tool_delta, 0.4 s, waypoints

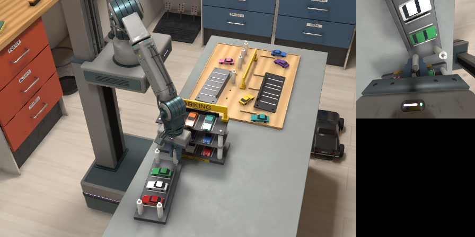R -56 1146 1061, -1 100 -1, -89 0 47, 17. Base. Camera 2041, -3 67 74, 100 4 0

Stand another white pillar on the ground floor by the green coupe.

R500500512500499500483 B500500500
